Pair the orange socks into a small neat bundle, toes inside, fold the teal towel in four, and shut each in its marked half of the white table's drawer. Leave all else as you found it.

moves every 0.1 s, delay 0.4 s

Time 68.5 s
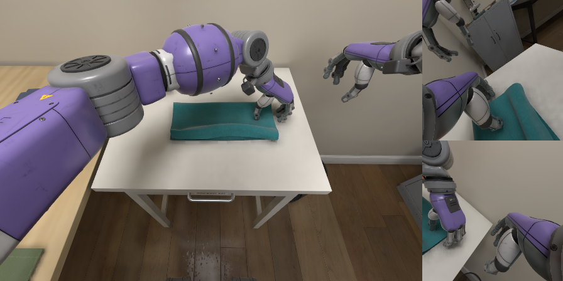C556 R575577343498599514483486598049t509509624i521584626m504562625r488578622e622533250 L541605342496600500400496499051t515487625i521421625m504421625r488421622e461547301 E500556

L498505500t500495499i500505500m500505500r500505500
L497505500
L496505500t500495500i500505500m500505500r500505500
L496505500t500495500i500505500m500505500r500505500
L496505500i500505500m500505500r500505500
L496505500t500496500i500505500m500505500r500505500
L496505501t500496500i500505500m500505500r500505500
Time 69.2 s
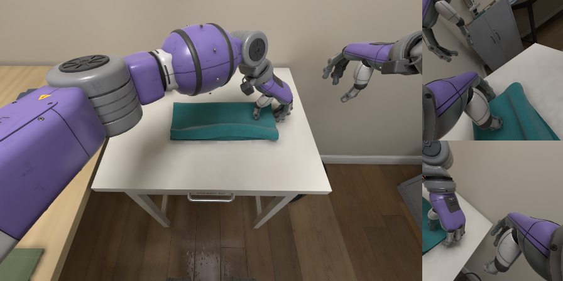C556 R574577343498599514483486598049t509509624i521584626m504562625r488578622e622533250 L541606342496600500400496499046t515485624i521424625m504425625r488424622e461547301 E500556

L496505501t500496500i500506500m500505500r500505500
L495505500t500496500i500506500m500505500r500505500
L495505500i500506500m500505500r500505500
L496505500t500497501i500506500m500505500r500505500
L496505500t500497501i500506500m500505500r500505500
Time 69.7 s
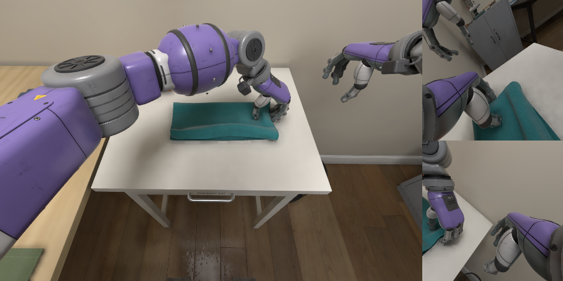C556 R574577343498599514483486598049t509509624i521584626m504562625r488578622e622533250 L539606343496600500400496499032t515480624i521433626m504433625r488433622e459547301 E500556

L496505500t500497501i500506500m500505500r500505500
L495505500t500496500i500507499m500505500r500505500
L495506500t500495500i500508499m500505500r500505500
L495506500t500495500i500507499m500506500r500505500
L495505500t500495500i500506499m500506499r500506500
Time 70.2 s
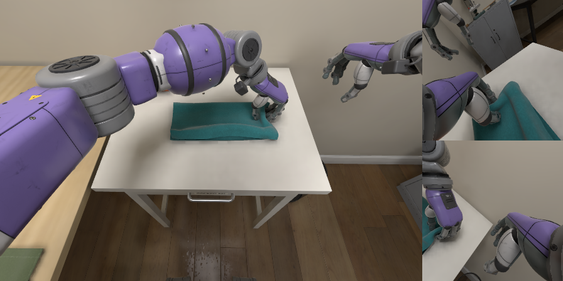C556 R574577343498599514483486597049t509509624i521584626m504562625r488578622e622533250 L538605343496600500400496499018t515474624i521441626m504441625r488441622e457547301 E500556

L495506500t500501500i500507498m500507499r500506500
L495506501i500503499m500508498r500505500
Lt500492499i499506498m501504498
L496505500t502478494i498513495m501506496
L495503500t503466487i497520491m501510494
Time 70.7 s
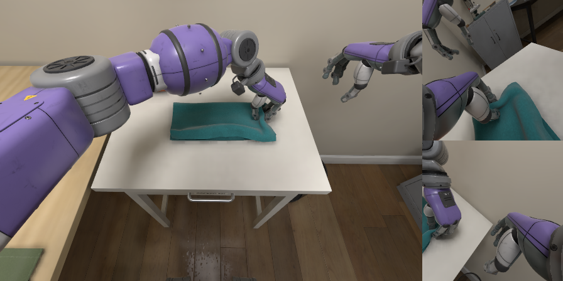C556 R574577343498599514483486598049t509509624i521584626m504562625r488578622e622533250 L536605342496600501400496499008t515470624i522447626m504445627r488449622e455548301 E500556

L492492500499499497500t504463483i497523489m501512493
L485472500499499494500m501512494e472490503
L475460500500500491500i496523489m501512494r500501499e459487502
L466462500500500488500t504465484i496524488e451494496
R500500500 L458470500500500486500t504464484m503512494
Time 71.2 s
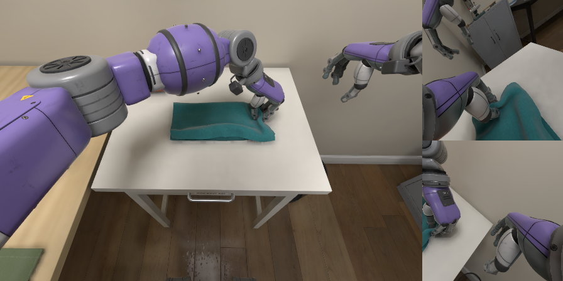C556 R574577343498599514483486598049t509509624i521584626m504562625r488578622e622533250 L535605342497600500400497499004t515467624i522449626m504448626r487452622e454548301 E500556

L452479499500500486500i496525488m504512494
L447488499499500486500t504464483m501513493
L446497499499501485500
L447507500500501485500e461520472
L452515500500500486500
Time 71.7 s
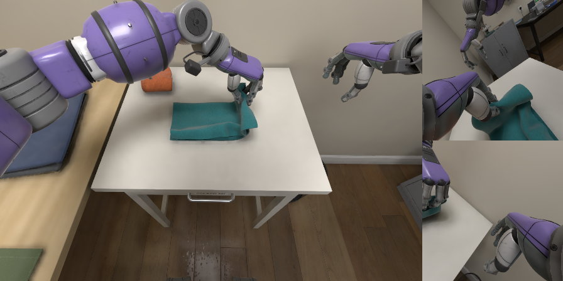C556 R574577343498599514483486597049t509509624i521584626m504562625r488578622e622533250 L519587342517599501401517499003t517466624i522448626m506449626r487453621e432545300 E500556

L457521500499500488500
L467525499499500492500
L474528500500500495500
L480530500500500496500
L487523500500500497500
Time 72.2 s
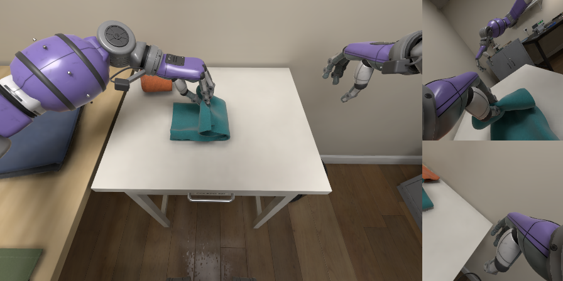C556 R574577343498599514483486597049t509509624i521584626m504562625r488578622e622533250 L493589342542591501409542499002t517466624i522448626m509449626r487453621e409555286 E500556

L494512500
hold
hold
hold
Lt495505499i498493501m499493500r501493500
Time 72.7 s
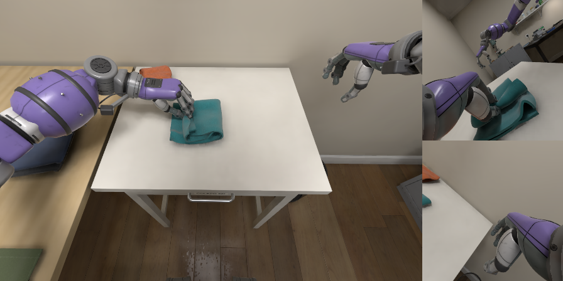C556 R574577343498599514483486598049t509509624i521584626m504562625r488578622e622533250 L482602342550586501414550499002t517466624i522448626m509449626r487453621e407564279 E500556

Lt493518500
Li498493501m499493500r501493500
Lt496511500i500493500m498493499r501493500
Li500493500m497495499r500493499
L500501500i500493500r500493500
Li500493499r499491500
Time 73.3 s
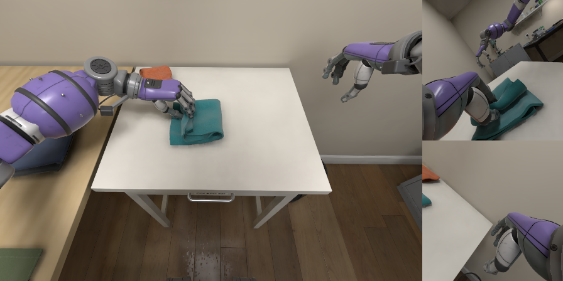C556 R574577343498599514483486598049t509509624i521584626m504562625r488578622e622533250 L482602342550587501413550499016t513475624i520443627m508444626r488447621e407564279 E500556

Li500493499r499490501
Li500493499r499490501
Li501492499r500490500
Li501491499r500492500
Li501489500
